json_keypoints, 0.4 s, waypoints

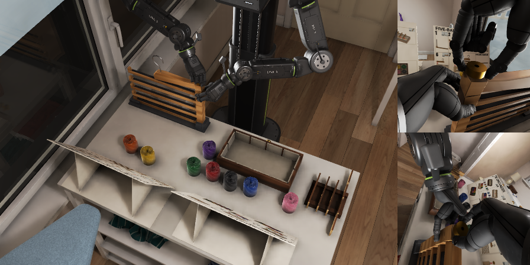R 415 -19 276, 0 1 -100, 50 87 1, 15, tips 13 21 104, 13 59 105, 5 38 58, -8 35 53, -18 34 47. L 418 -17 209, 0 -77 -64, -100 0 0, 23, tips 13 -19 104, 20 -54 106, 6 -55 105, -9 -36 47, -18 -35 43. Base. Camera 1435 551 1463, -53 -30 -79, -46 89 -4
{"right": {"points": [415.4, -21.1, 396.2, 406.8, -34.5, 276.0, 424.0, -4.4, 276.5], "thumb": [13.1, 21.2, 104.3], "index": [12.5, 59.5, 104.9], "middle": [5.3, 37.6, 58.1], "ring": [-8.2, 34.8, 52.7], "little": [-18.3, 34.3, 47.1]}, "left": {"points": [418.3, 74.6, 286.3, 396.8, -17.4, 209.2, 439.7, -17.2, 209.0], "thumb": [12.7, -19.1, 104.0], "index": [20.3, -54.2, 105.7], "middle": [5.8, -55.0, 105.3], "ring": [-8.7, -36.1, 46.9], "little": [-18.4, -35.4, 42.6]}, "base": [0.0, 0.0, 0.000]}

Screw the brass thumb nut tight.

{"right": {"points": [415.6, -21.0, 397.1, 408.0, -32.6, 276.9, 423.1, -6.2, 277.3], "thumb": [-3.2, 25.4, 104.2], "index": [26.8, 55.8, 105.0], "middle": [5.3, 37.6, 57.3], "ring": [-8.2, 34.8, 52.8], "little": [-18.0, 34.3, 46.4]}, "left": {"points": [418.2, 74.5, 286.3, 404.5, -17.4, 209.1, 432.8, -17.3, 209.0], "thumb": [15.6, -38.1, 99.5], "index": [17.4, -43.2, 101.7], "middle": [4.7, -47.8, 102.6], "ring": [-8.1, -34.6, 47.4], "little": [-18.0, -35.4, 42.5]}, "base": [-0.2, -0.2, 0.000]}
